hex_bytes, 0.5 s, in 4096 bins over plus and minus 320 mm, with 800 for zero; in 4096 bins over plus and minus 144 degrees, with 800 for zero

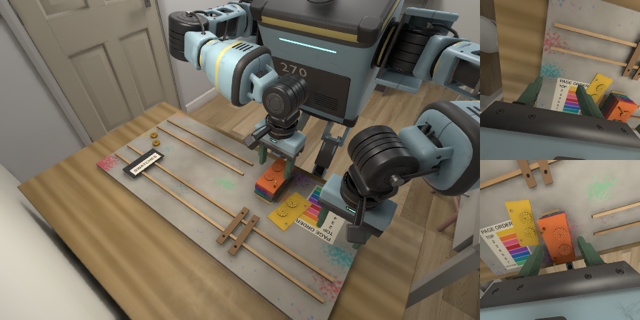R 83 469 431, -1 100 2, -77 -2 64, 65. L 192 457 241, -1 100 -1, -79 0 62, 65. Base. Camera 561, -1 72 70, 100 2 0

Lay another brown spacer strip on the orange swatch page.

950A5F7BC7F87FFAB65E785B8FD77B8048007F8C04800800800
